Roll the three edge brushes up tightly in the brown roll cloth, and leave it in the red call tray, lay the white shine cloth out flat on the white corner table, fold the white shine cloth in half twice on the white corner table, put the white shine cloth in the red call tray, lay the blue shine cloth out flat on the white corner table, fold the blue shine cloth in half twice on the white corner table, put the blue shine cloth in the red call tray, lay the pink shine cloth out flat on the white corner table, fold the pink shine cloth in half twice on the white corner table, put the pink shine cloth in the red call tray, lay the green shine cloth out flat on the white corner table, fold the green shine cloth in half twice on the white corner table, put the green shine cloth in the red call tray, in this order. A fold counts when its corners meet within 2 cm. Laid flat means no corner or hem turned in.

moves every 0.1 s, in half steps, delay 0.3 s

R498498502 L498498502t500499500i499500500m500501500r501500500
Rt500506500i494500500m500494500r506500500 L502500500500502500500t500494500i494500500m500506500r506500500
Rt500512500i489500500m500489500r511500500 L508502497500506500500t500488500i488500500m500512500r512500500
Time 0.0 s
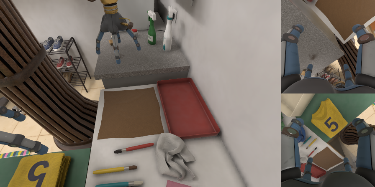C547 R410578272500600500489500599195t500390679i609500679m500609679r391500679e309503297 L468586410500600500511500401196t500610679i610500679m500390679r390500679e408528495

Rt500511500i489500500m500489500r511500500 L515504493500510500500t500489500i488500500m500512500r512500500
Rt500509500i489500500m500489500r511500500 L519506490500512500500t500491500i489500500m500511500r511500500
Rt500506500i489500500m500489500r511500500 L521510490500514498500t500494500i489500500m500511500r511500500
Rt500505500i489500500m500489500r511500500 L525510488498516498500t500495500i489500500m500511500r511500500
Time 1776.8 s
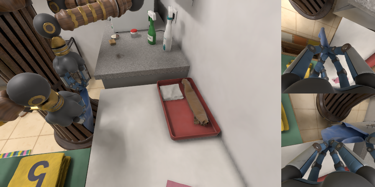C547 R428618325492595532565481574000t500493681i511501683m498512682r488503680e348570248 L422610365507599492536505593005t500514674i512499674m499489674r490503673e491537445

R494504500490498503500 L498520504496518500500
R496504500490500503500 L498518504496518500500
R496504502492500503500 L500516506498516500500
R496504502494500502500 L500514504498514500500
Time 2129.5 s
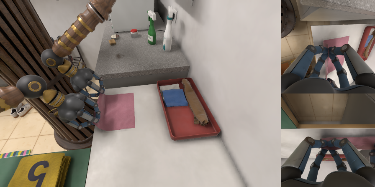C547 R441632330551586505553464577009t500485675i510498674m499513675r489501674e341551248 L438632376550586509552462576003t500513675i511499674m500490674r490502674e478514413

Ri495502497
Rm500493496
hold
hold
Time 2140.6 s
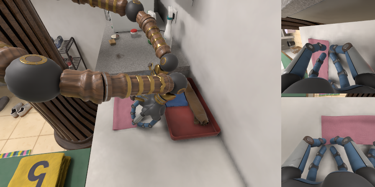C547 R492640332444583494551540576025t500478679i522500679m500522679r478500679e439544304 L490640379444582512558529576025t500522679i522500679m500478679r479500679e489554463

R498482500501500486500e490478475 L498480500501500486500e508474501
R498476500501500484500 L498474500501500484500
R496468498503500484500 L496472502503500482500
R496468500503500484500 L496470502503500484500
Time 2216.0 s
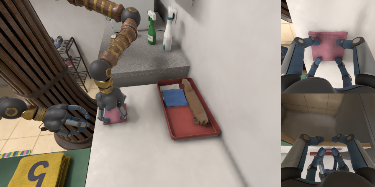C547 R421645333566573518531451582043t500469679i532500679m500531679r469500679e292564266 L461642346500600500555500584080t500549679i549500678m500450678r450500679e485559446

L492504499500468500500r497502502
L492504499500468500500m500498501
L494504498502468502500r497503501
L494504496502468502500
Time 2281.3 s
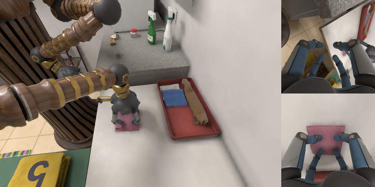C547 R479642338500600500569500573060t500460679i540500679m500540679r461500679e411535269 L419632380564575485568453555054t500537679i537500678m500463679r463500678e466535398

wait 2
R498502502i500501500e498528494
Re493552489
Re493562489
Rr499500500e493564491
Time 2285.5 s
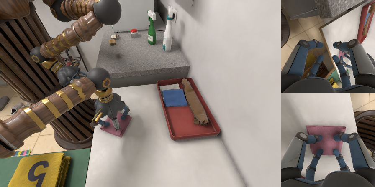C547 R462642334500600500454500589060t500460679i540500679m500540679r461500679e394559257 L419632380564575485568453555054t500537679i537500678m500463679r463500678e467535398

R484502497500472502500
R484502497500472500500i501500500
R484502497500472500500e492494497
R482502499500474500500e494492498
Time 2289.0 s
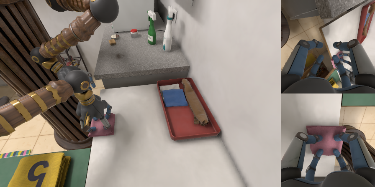C547 R444642331500600501422499563059t500461679i540500678m500540679r461500679e381549252 L419632380565575485568452555054t500537679i537500678m500463679r463500678e465531395

Re502488506 Le498486498
R498502502i501500501r499500500e502492506 Le500488500
hold
hold
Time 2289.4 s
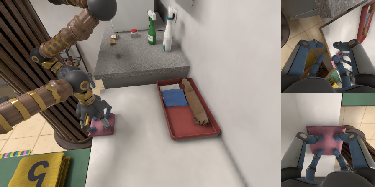C547 R444642331500600501422499563059t500460679i540499679m500540679r461500679e381545253 L419632380565575485568452556054t500537679i537500678m500463679r463500678e463529393

hold
Re502500502 Le502494502
hold
hold
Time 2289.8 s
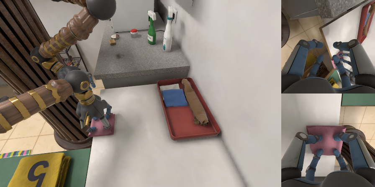C547 R444642331500600501422500563060t500460679i540500679m500540679r461500679e381545253 L419632380564575485568453555054t500537679i537500678m500463679r463500678e463528393

Rm500500501
R498498502t500500501
R498492502
R498484502
R498480502i500500499
R498482498500504500500t500500499m500500499
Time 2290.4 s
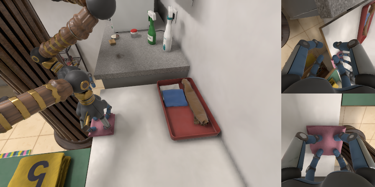C547 R444642332500600501422500563060t500460679i540500679m500540679r460500679e381544253 L419632380564575485568453555054t500537679i537500678m500463679r463500678e463528393

R499486492504510498500
R501492488507516493500t500499500m500501500
R499494486509518491500t500499500m500501500 L498498502
R499494486509520493500
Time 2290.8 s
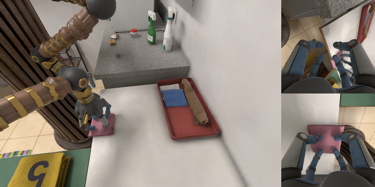C547 R444639331500600501424499565059t500460679i540500679m500539679r460500679e379543252 L419632380564575485568453555054t500537679i537500678m500463679r463500678e463528393

R501494486509520493500
R501496486509518493500t500499500i501500500m500501500r498500500
R499494486509518493500
R499494486507520491500m500501500r499500500
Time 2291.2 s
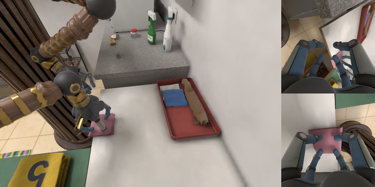C547 R444637328506600508434498575061t500460679i540500679m500540679r460500679e368546249 L419632380564575485568453555054t500537679i537500678m500463679r463500678e463528393

R499494486507520491500
R499494488509518493500t500499500i501500500m500501500r499500500
R499494486509518493500m500501500
R499496486509518493500i501500500
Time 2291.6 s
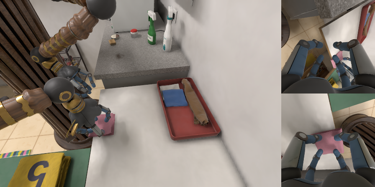C547 R445636324513598513446496584063t500459679i541500679m500541679r459500679e357549248 L419632380564575485568453555054t500537679i537500678m500463679r463500678e463528393

R499496486507518493500
R497496490507520491500t500499500i501500500m500501500r499500500
R490498495509520491500
R484500499509518493500t500499500i502500500m500502500r499500500
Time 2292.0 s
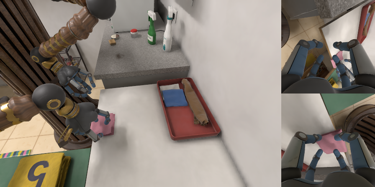C547 R445636321520596518457492590064t500458679i542500679m500542679r458500679e347553248 L419632380564575485568453555054t500537679i537500678m500463679r463500678e463528393

R482502501509518493500i501500500m500501500
R482502499507520493500
R482502501507520493500
R482502501509518493500t500499500i501500500m500501500r499500500
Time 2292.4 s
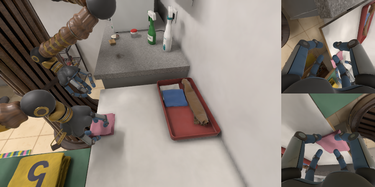C547 R443635319528594521471488595067t500457679i543500679m500543679r457500679e334559250 L419632380564575485568453555054t500537679i537500678m500463679r463500678e463528393

R482502501509518491500
R482502501507518491500
R482502501507518493500
R482502499509520493500t500499500i501500500m500501500r499500500
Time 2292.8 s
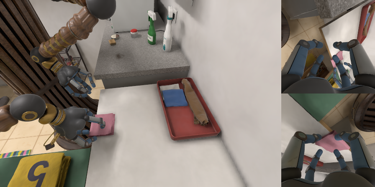C547 R440636319536590523484482597068t500456679i544500679m500544679r456500679e322565254 L419632380564575485568453555054t500537679i537500678m500463679r463500678e463528393

R482502501509520493500
R482502501507518493500e450518528
R484502499507518493500e457498517
R484504503509520493500e461488511
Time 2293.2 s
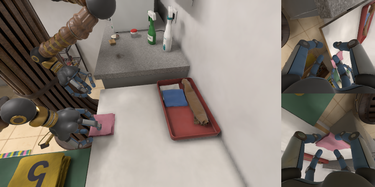C547 R436637319545587522498476597070t500455679i545500679m500545679r455500679e309572260 L419632380564575485568453555054t500537679i537500678m500463679r463500678e463528394

R485508509511522491500e459496515
R487508513511524491500e460506521
R487508513511526491500e458514529
R487508515511526489500e458514531
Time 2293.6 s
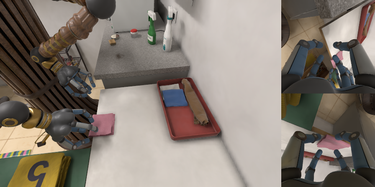C547 R433638319552582521511469595070t500455679i545500679m500545679r455500679e300571264 L419632380564575485568453555054t500537679i537500678m500463679r463500678e463528393

R487510515513526489500e466504521
R489510513513526491500e478490506
R489508513511526491500e490480495
R489508517509520491500e498482494
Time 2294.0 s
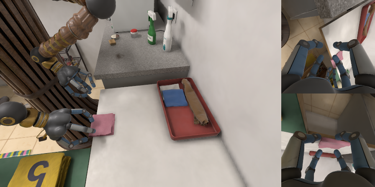C547 R431640321562576517526459588070t500455679i545500679m500545679r455500679e291574271 L419632380564575485568453555054t500537679i537500678m500463679r463500678e463528393

R496508520506510496500e506494494
R502508520e515504493
R504508520e521506490
R504510520e521506490
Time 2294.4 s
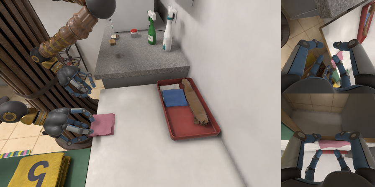C547 R429642324569571512537450578070t500455679i545500679m500545679r455500679e290572270 L419632380564575485568453555054t500537679i537500678m500463679r463500678e463528394

R502508522e519506492
R501506518e516506495
R501502510e510502497
Re504498498
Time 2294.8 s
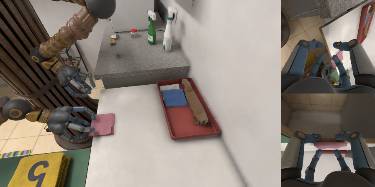C547 R430644328569571512538450578070t500455679i545500679m500545679r455500679e294574269 L419632380564575485568453555054t500537679i537500678m500463679r463500678e463528394

hold
hold
R504498504e511498493
R510498503500502500500e521498488
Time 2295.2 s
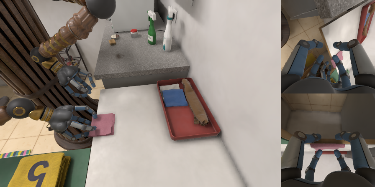C547 R431645329569571512537450578070t500455679i545500679m500545679r455500679e295574269 L419632380564575485568453555054t500537679i537500678m500463679r463500678e463528393

R516498503500504498500e527502488
R520498504500504498500e529506488
R520498504500504498500e529506490
R518496505500504498500e527506492
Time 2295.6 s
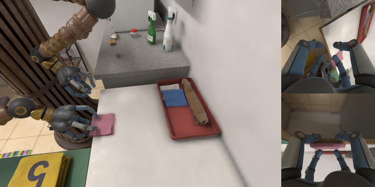C547 R433645330570571511538450577070t500455679i545500679m500545679r455500679e298574267 L419632380564575485568453555054t500537679i537500678m500463679r463500678e463528393

R512498505500504498500e523502492
R508498503t500501500m500499500r501500500e517498493
R502494502498502496500t500504498i495500498m500494498r506500498e507492493
R496492500t500506498i491501497m500491497r509500497e500490494
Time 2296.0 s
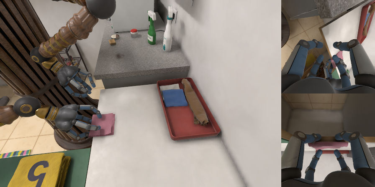C547 R437645330571570509540449576070t500455679i545500679m500545679r455500679e304576265 L419632380564575485568453555054t500537679i537500678m500463679r463500678e463528393

R496492502500500496500r508500497e497488492
R496492502502500494500t500504499i493501498m500494498r506500498e497484492
R496492502502500494500t500504500i493501499m500495499r505500499e496484494
R496492502500500494500t500504499i492501498m500495499r506500499e496486494
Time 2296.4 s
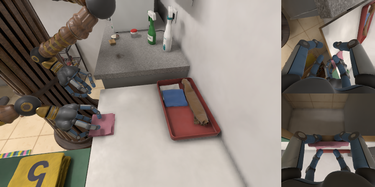C547 R437644330573568508539449576058t500460677i540499677m500538677r462500677e305574263 L419632380564575485568453555054t500537679i537500678m500463679r463500678e463528393

R496492502t500505499i492501498m500494499r506500499e498488494
R496492502502500496500t500506498i490501497m500493498r507500498e496490496
R496494502502500494500t500506499i491501498m500493498r507500498e490494501
R496494502t500506499i490501497m500493498r507500498
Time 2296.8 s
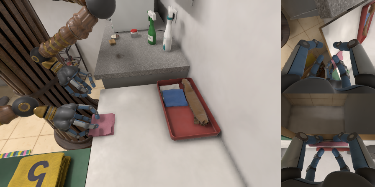C547 R436642330575566509538447576047t500465676i534499676m500532675r469500675e304571262 L419632380564575485568453555054t500537679i537500678m500463679r463500678e463528393

R496494502500500496500t500506499i492501498m500493498r507500498
R498496502500500494500t500506498i493501498m500493498r507500498e492494501
R496496502500500494500t500506498i493500498m500493498r507500498e496490496
R496496500502500496500t500506498i493500497m500493497r507500497e496490496
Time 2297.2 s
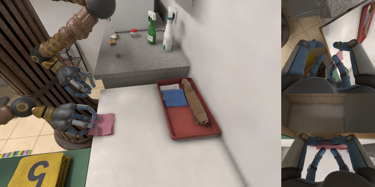C547 R436641330577563509536445576032t500472675i524500673m500524673r477500673e302570263 L419632380564575485568453555054t500537679i537500678m500463679r463500678e463528394

R496498500502500496500t500506498i493500497m500493497r507500497e496492498
R496498502500500494500t500505498i493500497m500493497r507500497e496492498
R496498502500500494500t500505499i493501498m501493498r506500498e496494498
R496498502500500496500t500505499i493501498m501492497r507500498e496494498
